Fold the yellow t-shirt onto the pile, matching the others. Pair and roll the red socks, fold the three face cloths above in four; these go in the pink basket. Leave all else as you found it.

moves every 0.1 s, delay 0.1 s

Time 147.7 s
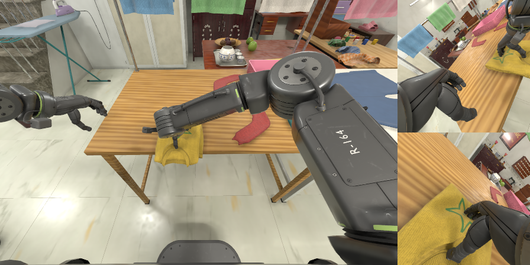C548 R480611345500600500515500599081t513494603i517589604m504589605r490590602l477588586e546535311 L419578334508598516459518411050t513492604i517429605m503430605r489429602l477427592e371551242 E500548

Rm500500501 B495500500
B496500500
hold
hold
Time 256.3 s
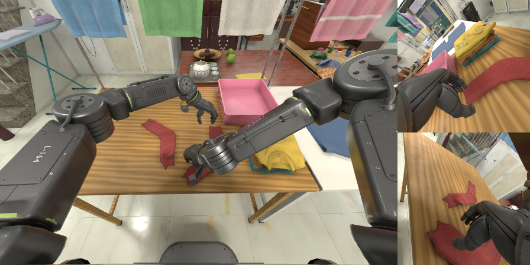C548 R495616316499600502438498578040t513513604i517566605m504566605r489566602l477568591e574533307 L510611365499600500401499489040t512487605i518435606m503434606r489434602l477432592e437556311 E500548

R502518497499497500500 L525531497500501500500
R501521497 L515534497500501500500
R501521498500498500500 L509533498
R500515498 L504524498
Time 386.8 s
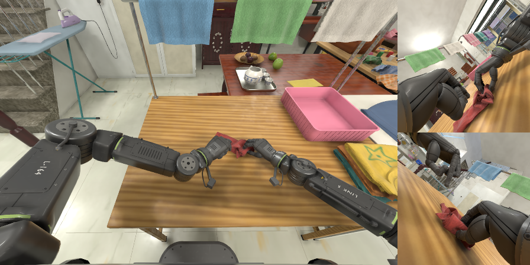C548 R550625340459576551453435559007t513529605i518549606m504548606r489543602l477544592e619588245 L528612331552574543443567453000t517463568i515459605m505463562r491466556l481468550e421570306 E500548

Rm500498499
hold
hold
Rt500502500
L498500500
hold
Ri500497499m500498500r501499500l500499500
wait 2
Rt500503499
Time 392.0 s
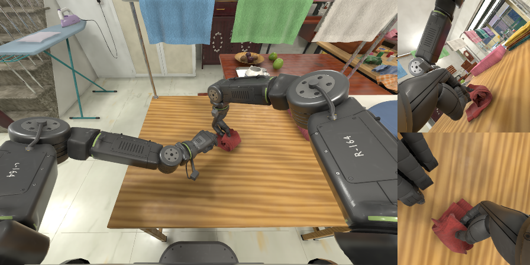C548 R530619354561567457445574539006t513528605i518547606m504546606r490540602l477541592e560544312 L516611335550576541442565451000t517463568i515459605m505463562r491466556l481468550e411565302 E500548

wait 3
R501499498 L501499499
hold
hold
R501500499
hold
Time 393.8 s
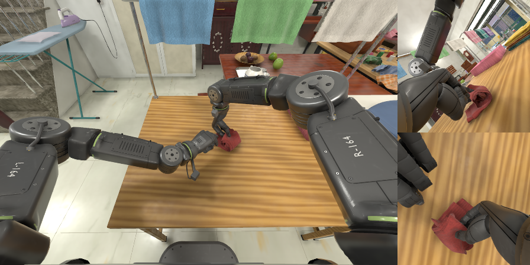C548 R530620355561567457445574539006t513528605i518547606m504546606r490540602l477541592e560544312 L516611335550576541442565451000t517463568i515459605m505463562r491466556l481468550e411565302 E500548

L517500509501498499500
L519501510502498498500
L519501510502498498500
L518501510502498498500
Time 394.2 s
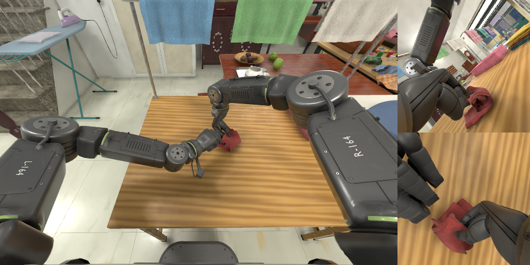C548 R530620355561567457445574539006t513528605i518547606m504546606r490540602l477541592e560544312 L521611338550575543443566451000t517463568i515459605m505463562r491466556l481468550e415566304 E500548

L516501509502498498500
L515502508502498498500
L514503508502498498500
L513505508502498498500
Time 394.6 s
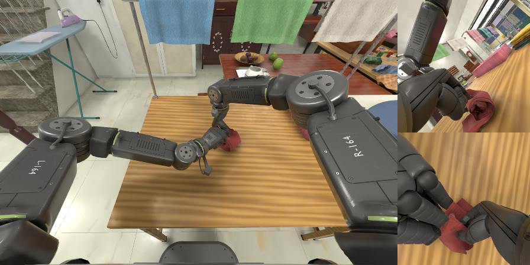C548 R530620355561567457445574539006t513528605i518547606m504546606r490540602l477541592e560544312 L526612341551573545445568451000t517463568i515459605m505463562r491466556l481468550e421568305 E500548

L511508508502498498500
L510512507502498498500
L508515507502498498500
L506516505
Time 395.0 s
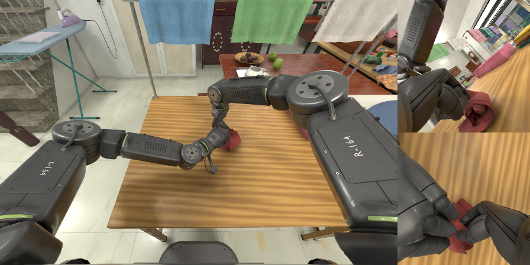C548 R530620355561567457445574539006t513528605i518547606m504546606r490540602l477541592e560544312 L530614344551572548448570451000t517463568i515459605m505463562r491466556l481468550e425572306 E500548

L505513503
L503509502
hold
hold
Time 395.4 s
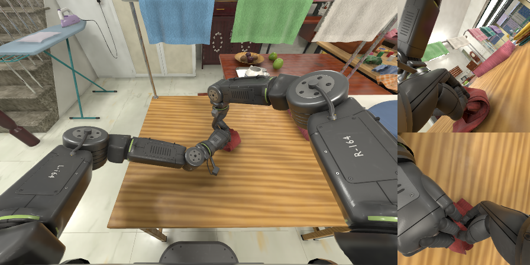C548 R530620355561567457445574539006t513528605i518547606m504546606r490540602l477541592e560544312 L531619346552570549449571451000t517463568i515459605m505463562r491466556l481468550e427576305 E500548

hold
hold
R499497501501500501500
R497496503502500503500t500499500i500502500m500503500r499505501l498505501
R497495505503500504500t500489500i500513501m499514501r499518502l497516503
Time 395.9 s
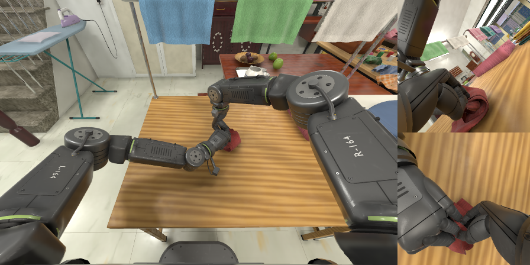C548 R530619355560568458445574539006t513528605i518547606m504546606r490540602l477541592e560544312 L532619346552570549449571451000t517463568i515459605m505463562r491466556l481468550e427577305 E500548

R496494505503500505500t500480500i500521500m500524500r500526501l500524502
R497494505504500505500t500480499i500522499r500525499l502526499
R497494505504500506500m500513499r501515499l502518497
R498494504504500506500m500507499r501509499l501510497
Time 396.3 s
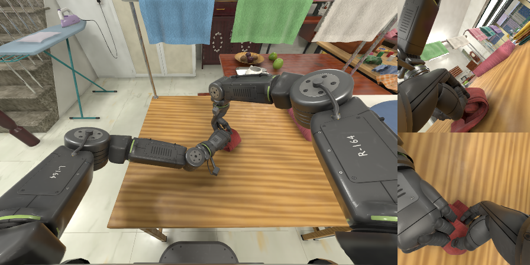C548 R529618357557572460441569542047t513509605i518569606m503569606r489567603l476568594e561543312 L532619346552570549449571451000t517463568i515459605m505463562r491466556l481468550e428577305 E500548

R498494504504500505500r500505499l501505498
R498494504504500505500
R498494504504500505500
R499494504504500505500r500501500l499504499
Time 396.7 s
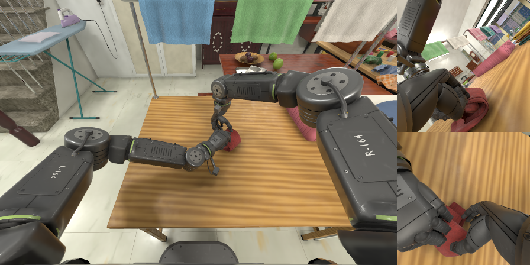C548 R528617359552577463437564544055t513505604i518573605m503574605r489574602l478572592e563542311 L532619346552570549449571451000t517463568i515459605m505463562r491466556l481468550e427577305 E500548

R500494504504500505500
R500493504504500505500
R500493504503500505500
R500495502502500504500
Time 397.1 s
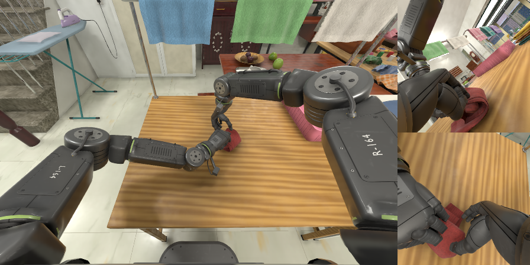C548 R527615360548581466434559547056t513505604i518573605m503574605r489574602l477576592e566541311 L532619346552570549449571451000t517463568i515459605m505463562r491466556l481468550e427577305 E500548

hold
hold
hold
R501496499502500503500
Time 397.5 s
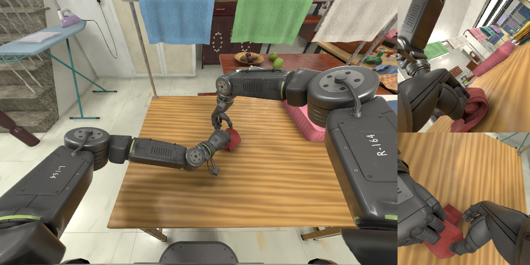C548 R527614361546583467432556547056t513505604i518573605m503574605r489574602l477576591e568541310 L532619346552570549449571451000t517463568i515459605m505463562r491466556l481468550e427577305 E500548

R502492500504500505500
R505487500507500509500
R507484499509500512500
R509483498511500515500e536489487
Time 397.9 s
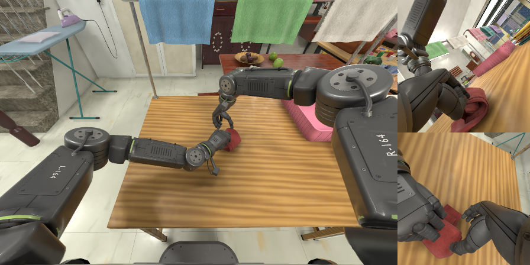C548 R528612361541586471429550550056t513505604i518573605m503574605r489574602l477576591e571540309 L532619346552570549449571451000t517463568i515459605m505463562r491466556l481468550e428577305 E500548

R510484497511500516500e539492484
R511488496511500516500
R512491495511500516500
R513494493511500516500
